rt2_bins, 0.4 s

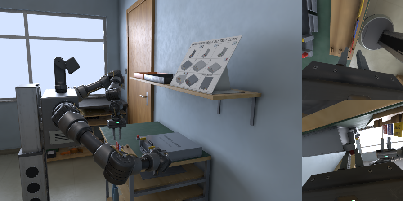R 535 -211 861, 15 98 -12, -99 15 -1, 14. L 369 11 893, 0 -1 -100, -100 -2 0, 26. Base. Camera 70 -1346 1381, 36 92 -17, 93 -37 1

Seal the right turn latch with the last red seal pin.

0 128 128 125 128 128 128 245 128 128 128 128 128 128 195 128 128 128
